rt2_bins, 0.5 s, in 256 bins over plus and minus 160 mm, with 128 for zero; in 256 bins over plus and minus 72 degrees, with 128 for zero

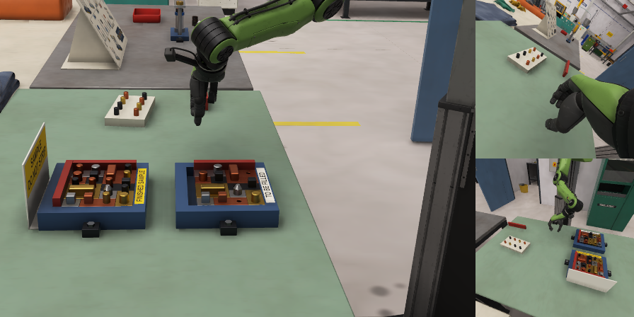R 370 -542 83, 1 -7 -100, -83 -55 4, 34, tips 15 23 124, 24 72 126, 6 71 125, -10 40 66. Base. Camera 1500 197 558, -80 -45 -39, -50 86 4

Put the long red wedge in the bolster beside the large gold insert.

0 96 44 128 112 128 162 165 128 128 128 128 128 128 128 128 128 128 128 128 128 128 128
